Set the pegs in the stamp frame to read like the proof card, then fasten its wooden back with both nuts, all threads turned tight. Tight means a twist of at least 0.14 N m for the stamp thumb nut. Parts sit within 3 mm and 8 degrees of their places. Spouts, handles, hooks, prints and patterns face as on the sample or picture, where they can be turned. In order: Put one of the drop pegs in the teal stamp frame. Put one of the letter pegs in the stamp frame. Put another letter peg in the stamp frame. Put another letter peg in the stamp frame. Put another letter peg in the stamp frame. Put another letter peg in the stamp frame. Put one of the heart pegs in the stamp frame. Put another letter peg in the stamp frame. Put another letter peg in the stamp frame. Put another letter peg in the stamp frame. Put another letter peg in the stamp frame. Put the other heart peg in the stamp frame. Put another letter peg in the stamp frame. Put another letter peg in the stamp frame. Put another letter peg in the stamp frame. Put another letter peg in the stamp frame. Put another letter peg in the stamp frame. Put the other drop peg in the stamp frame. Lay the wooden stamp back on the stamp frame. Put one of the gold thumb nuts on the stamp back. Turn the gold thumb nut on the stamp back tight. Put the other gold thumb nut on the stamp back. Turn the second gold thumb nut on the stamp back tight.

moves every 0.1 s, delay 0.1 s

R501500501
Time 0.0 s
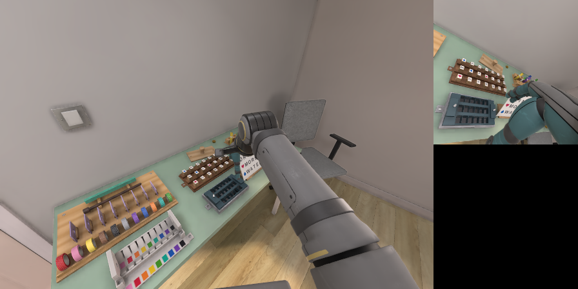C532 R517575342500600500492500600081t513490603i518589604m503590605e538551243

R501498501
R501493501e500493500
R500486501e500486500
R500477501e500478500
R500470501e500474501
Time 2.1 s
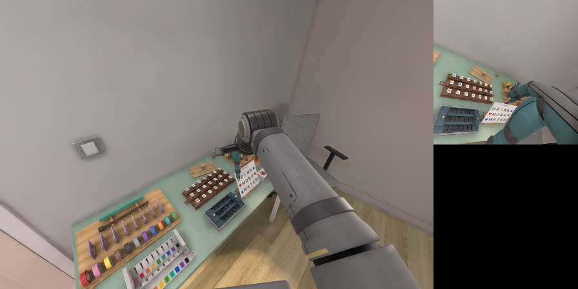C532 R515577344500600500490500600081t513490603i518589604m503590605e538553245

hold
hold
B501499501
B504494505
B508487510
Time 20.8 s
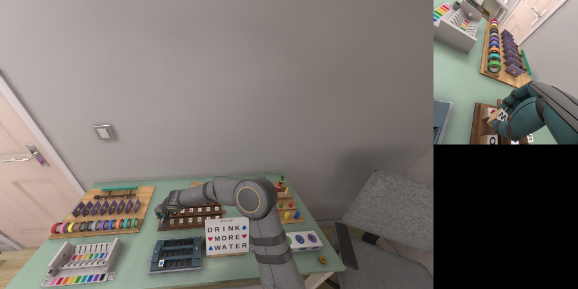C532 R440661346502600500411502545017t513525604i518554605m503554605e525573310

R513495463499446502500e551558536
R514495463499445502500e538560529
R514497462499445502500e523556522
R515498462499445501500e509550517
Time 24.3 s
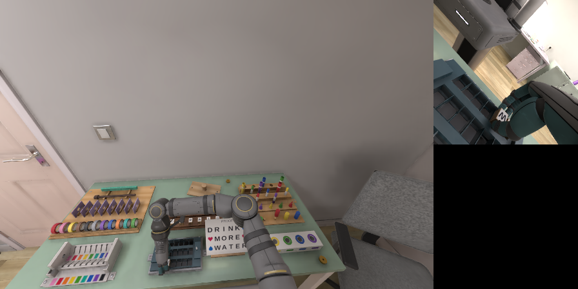C532 R453669308500600500510500401017t513524604i518554605m503554605e525613327

Rt500499500i500501500m500501500
Rt500499500i500502500m500502500
Rt500499500i500502500m500503500
Rt500498500i500503500
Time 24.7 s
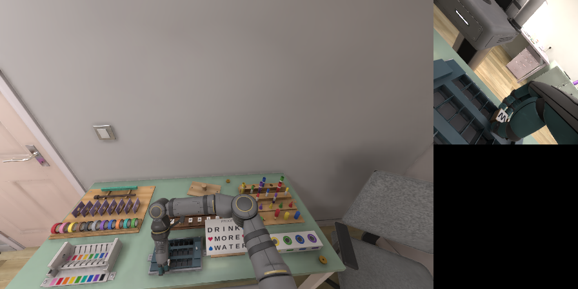C532 R453669308500600500510500401021t513522604i518555605m503555605e525613327

Ri500502500
Rm500502500
Ri500501500
hold
R500497500
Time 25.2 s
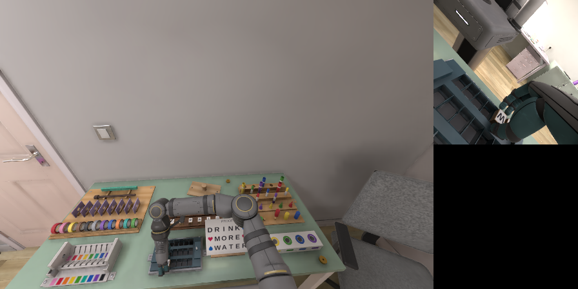C532 R453669308500600500510500401025t513520604i518558605m503559605e525613327

R500492500
R502487503m501500500
R505484506
R511486515
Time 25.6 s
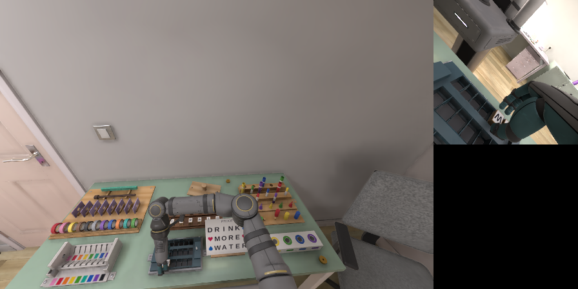C532 R453666309500600500510500401026t513520604i518559605m504559605e525611327

R518491527e515498502
R525495540500501500500e517501503
R532498550e520502503
R535499556e520502502
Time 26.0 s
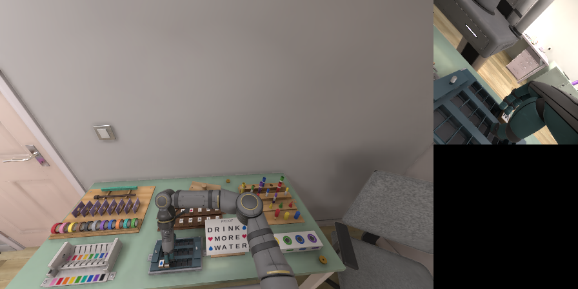C532 R458663317500600500510500400026t513520604i518559605m504559605e528611327

R538500558500501500500
R538500558
R538500558
R535500554501501499500e502494500
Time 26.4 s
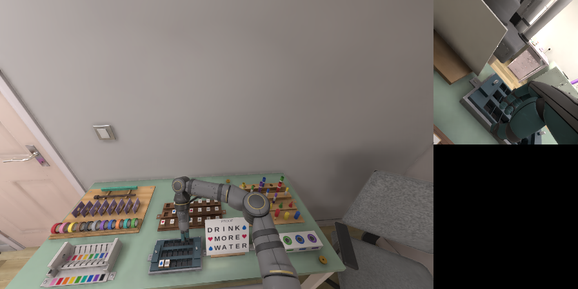C532 R470664335499600499509499400026t513520604i518559605m504559605e534611328

R531501547e500494499
R523505536
R515512523
R508516512
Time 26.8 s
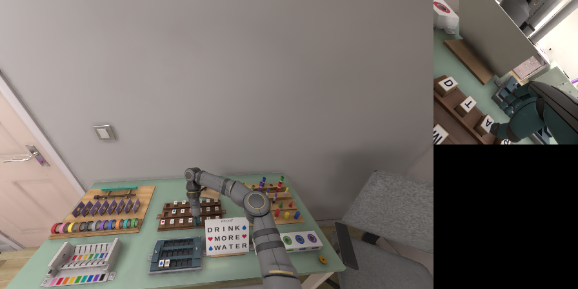C532 R479665351500600500508500400026t513520604i518559605m504559605e534610328

R504516505500500500500
R502511502
hold
R500502500
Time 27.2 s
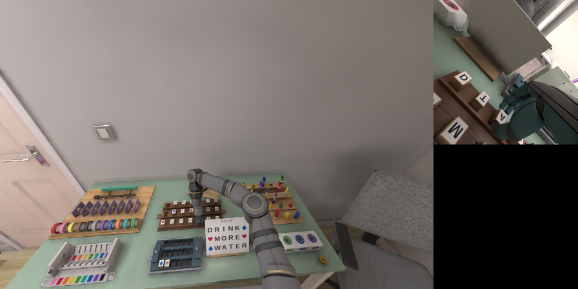C532 R480669352500600500508500400026t513520604i518559605m504559605e534612328

hold
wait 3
Rt500505500i500495500m500495500
hold
Ri500495500m500495500
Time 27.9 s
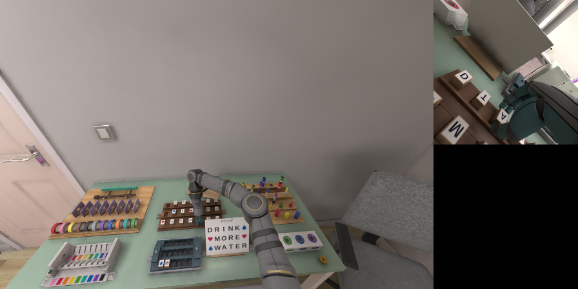C532 R480669352500600500508500400024t513521604i518558605m504558605e534612328

Rt500499500i500499500m500499500
Rt501507498i499495499m500498499
Rt501515496i499491497m500496498
Rt502520494i499488496m500494498
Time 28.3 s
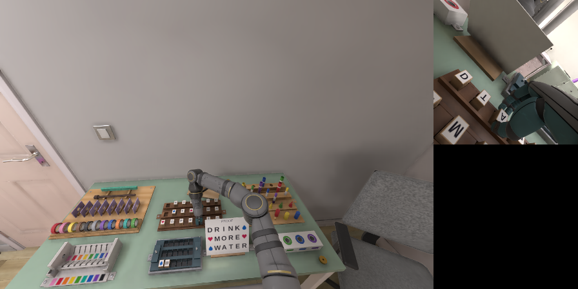C532 R480669352500600500508500400018t513524604i518554605m504555605e534612328

Rm500494498
R501496500t502519494i500488496m500493498
R501491499
R500483498
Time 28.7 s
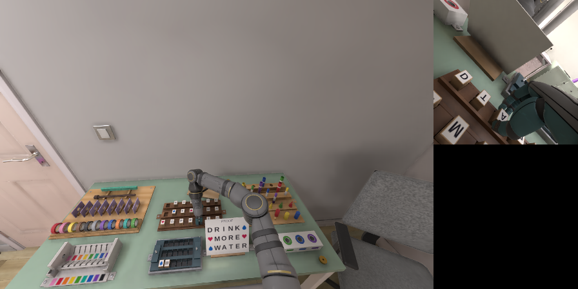C532 R480669352500600500508500400017t513525604i518554605m504554605e534612328

R498474495
R494472487e503480498
R487478474e505479497
R480486460e506482497
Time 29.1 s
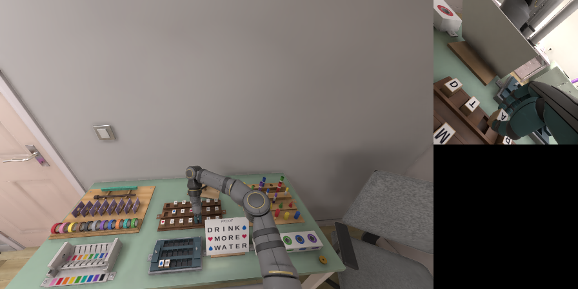C532 R478661349500600500508500400017t513525604i518554605m504554606e535607327

R474493447e504487498
R470497439e502491498
R468499435e495494499
R468499435e491496499
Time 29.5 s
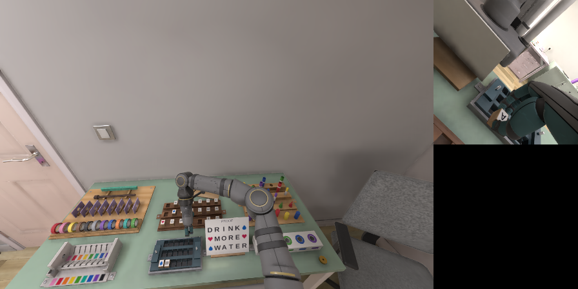C532 R469660331500600500508500400017t513525604i518554605m504554606e536603327

R468499436
R472500444
R479503455
R486506471
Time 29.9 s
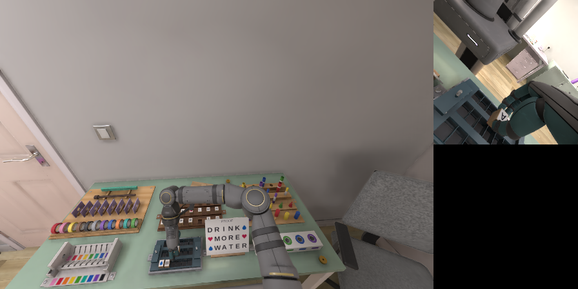C532 R460660313500600500508500400017t513525604i518554605m504554606e531602326

R493508484
R497508493
hold
hold
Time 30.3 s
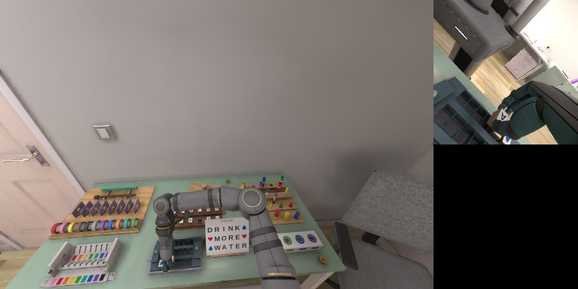C532 R458662309500600500508500400017t513525604i518554605m504554606e530603326

hold
R501500501
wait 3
R502502500
R502505501
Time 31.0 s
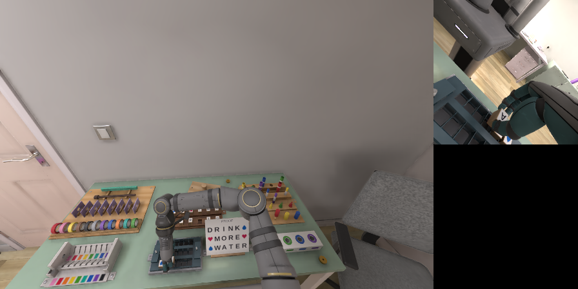C532 R458663309500600500508500400017t513525604i518554605m504554606e530603326

R502507501
R501507501
R501506500
R501506500
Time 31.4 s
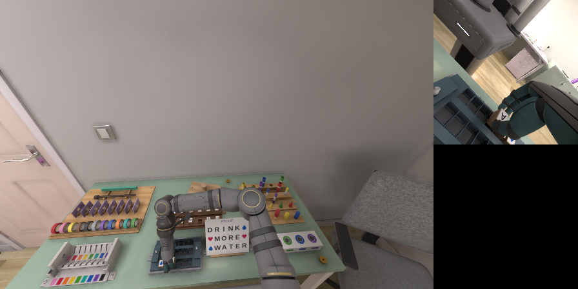C532 R458665309500600500508500400017t513525604i518554605m504554606e530604327

R501507500
R501508500
R500507500
R501506500
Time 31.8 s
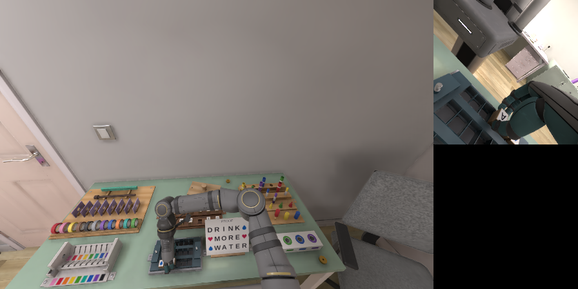C532 R458668309500600500508500400017t513525604i518554605m504554606e529605327

hold
hold
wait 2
Rt500510497i499494498m500496498
Rt500501500i500499500m500499500
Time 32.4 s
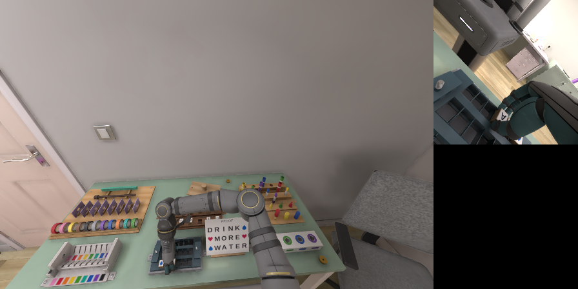C532 R458669309500600500508500400017t513525604i518554605m504554606e529605327

Rt500499500i500501500m500501500
Rt500499500i500502500m500502500
Rt500499500i500502500m500503500
Rt500498500i500503500m500503500
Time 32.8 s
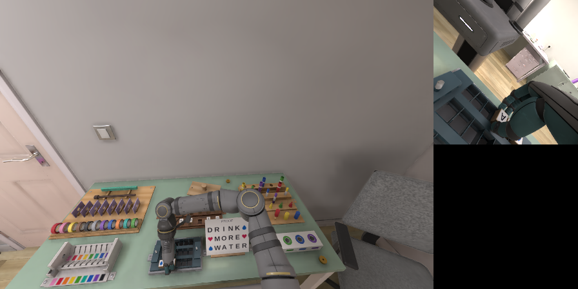C532 R458669309500600500508500400021t513522605i518556605m504556606e529605327

Rt500497500i500503500m500503500
hold
Rt500499500
hold
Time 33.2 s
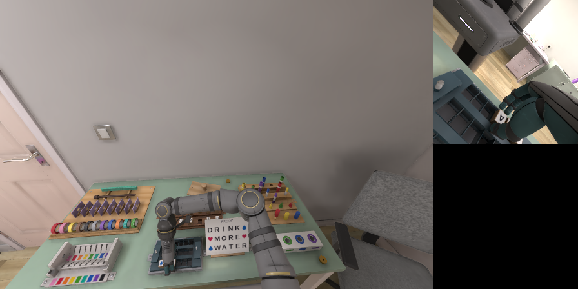C532 R458669309500600500508500400027t512520605i518559606m504559606e529605327

R500496500
R500491500
R502487503
R505485507
R511487517
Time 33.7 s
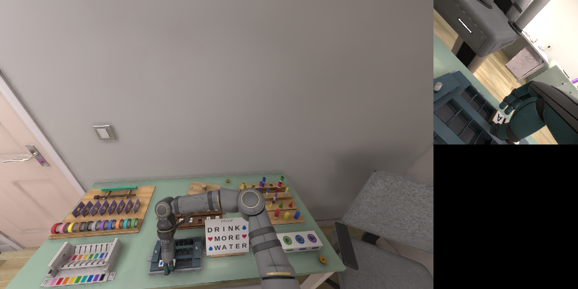C532 R458666309500600500508500400027t512520605i518559606m504559606e530604327

R518491530
R527495543e518503502
R534498553
R538499558
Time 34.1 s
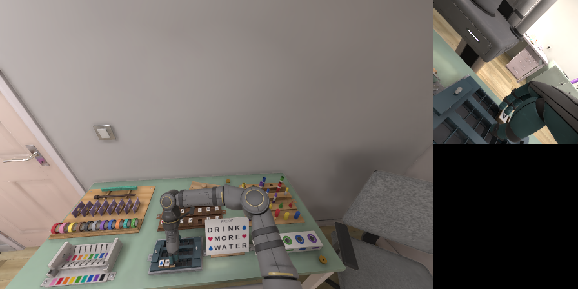C532 R464663319500600500508500400027t512520605i518559606m504559606e535604327

R541500560
R543500559
R545500558
R544500553
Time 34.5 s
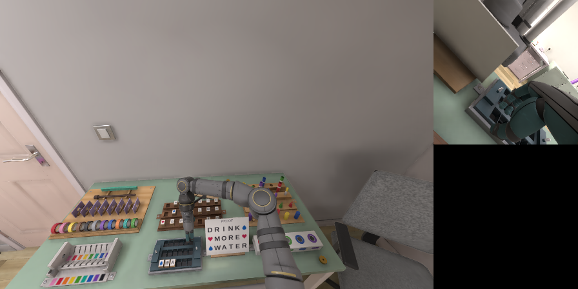C532 R476663337500600499508499400027t512520605i518559606m504559606e540605327

R541501544
R533505532
R524512520
R514516511
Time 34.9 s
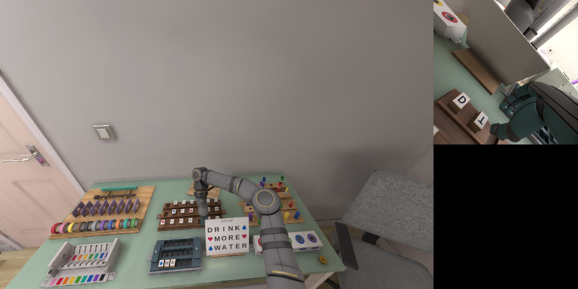C532 R489664351500600499508499400027t512520605i518559606m504559606e543606327

R506516505
R503512502e502507500
Re502506500
hold
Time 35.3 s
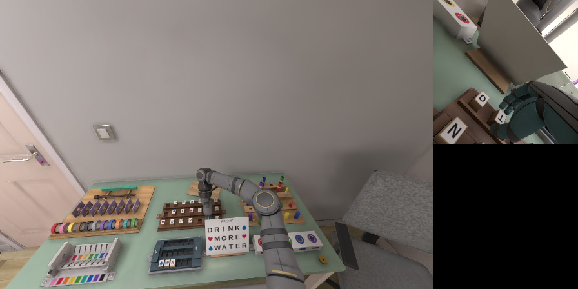C532 R491669353500600500508500400027t512520605i518559606m504559606e543608327

hold
hold
R499499500t500504500i500496500m500496500
Rt500506500i500494500m500494500
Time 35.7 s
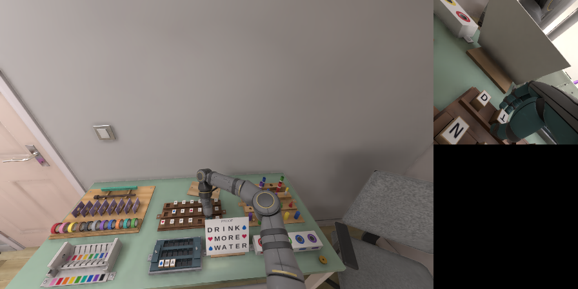C532 R491669353500600500508500400027t512520605i518559606m504559606e543609328

Rt500506500i500494500m500494500
Rt500503500i500494500m500494500
R500500500t501505499i500497499m500498499
Rt501513496i499493497m500497498
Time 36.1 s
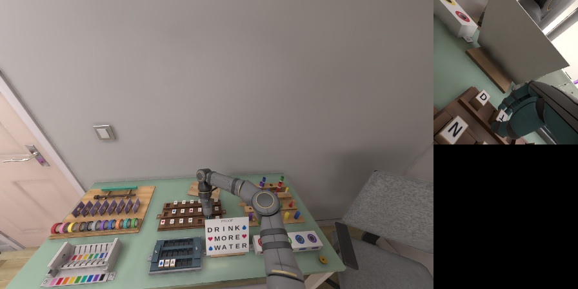C532 R491669353500600500508500400019t512522605i518554606m503554606e543609328

Rt502520493i499489496m500495497
R500499500t502520493i499488496m500494497
R500493500t502520493i499487496m500493497
R500486499
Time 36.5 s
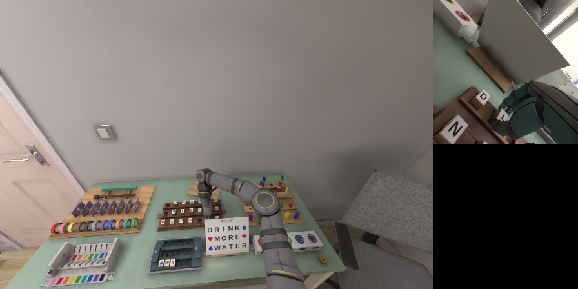C532 R491669353500600500508500400017t513525604i518554605m503554605e543609328

R496477498
R491471495i500486495
R479475486
R468483475
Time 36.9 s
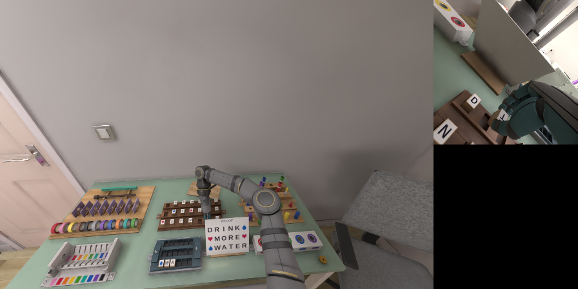C532 R488661351500600500508500400017t513525604i518554605m503554605e542605327

R460492459
R458496447e493496499
R460498437
R464499433
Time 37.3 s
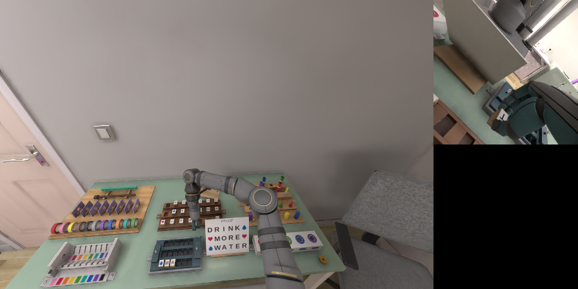C532 R477660339500600500508500400017t513525604i518554605m503554605e539603327

R468499431
R472500433
R479502443
R485504456t501519493e494500500
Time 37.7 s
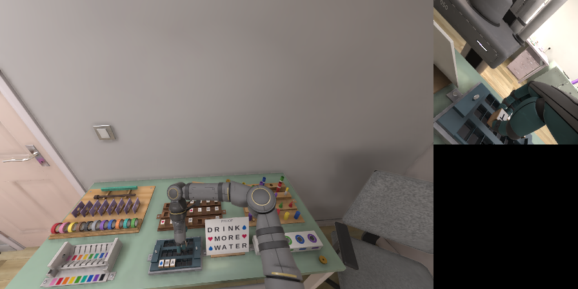C532 R466660316500600500508500400016t513525604i518554605m503554605e536600326

R492507473e496504501
R496509486e499505501
Re499505501
R500504499
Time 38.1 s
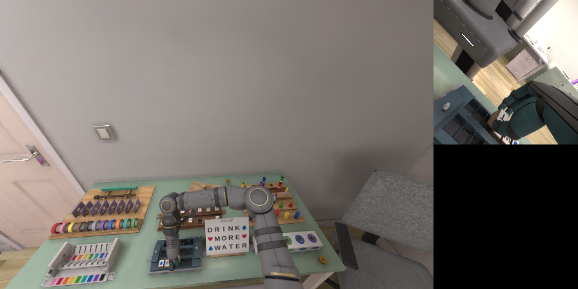C532 R464662309500600500508500400017t512525604i518554605m503554605e535601327

hold
hold
hold
R501503501
R502505501
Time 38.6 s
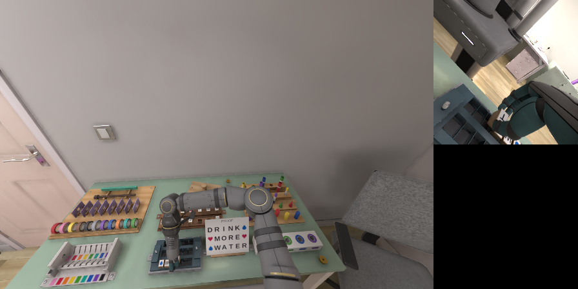C532 R463663309500600500508500400017t512525604i518553605m503554605e535602327

R502507501
R502507501
R501506500
R501506500
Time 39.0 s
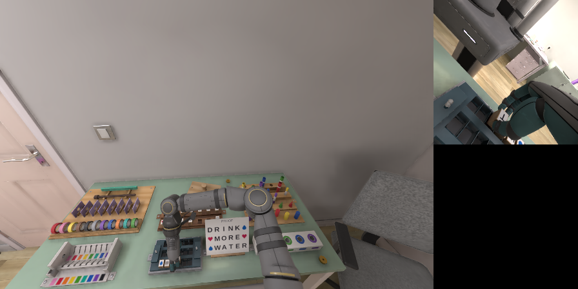C532 R464665309500600500508500400017t512525604i518553605m503554605e535603327

R501507500
R501508500
R501507500
R500506500
